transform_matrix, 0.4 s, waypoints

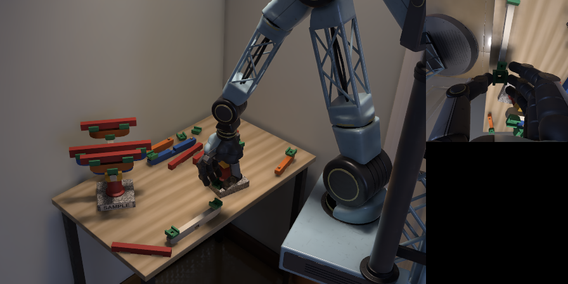R 473 -55 159, 8 -1 -100, 97 -22 8, 27, tips 0 -19 177, 30 32 178, 0 31 179, -30 31 178. Camera -102 1186 1226, 36 -74 -56, -89 -45 1
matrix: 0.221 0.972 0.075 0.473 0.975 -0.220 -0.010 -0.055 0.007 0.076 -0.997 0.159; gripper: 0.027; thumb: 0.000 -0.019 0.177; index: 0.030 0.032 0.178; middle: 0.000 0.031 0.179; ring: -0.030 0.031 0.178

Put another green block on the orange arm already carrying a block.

matrix: 0.169 0.983 0.074 0.398 0.986 -0.169 -0.010 -0.203 0.003 0.075 -0.997 0.182; gripper: 0.013; thumb: 0.000 -0.008 0.173; index: 0.030 0.032 0.177; middle: 0.000 0.012 0.174
